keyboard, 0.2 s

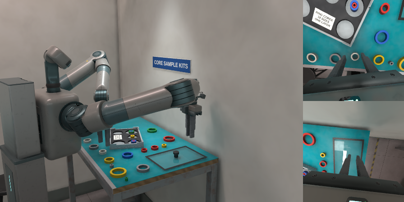R 198 484 1327, 0 100 0, 45 0 -89, 22. L -269 551 1401, 1 100 1, 68 0 -73, 61. Camera 612, 0 22 98, 100 1 0

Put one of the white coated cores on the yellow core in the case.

L> a2 f4 s4
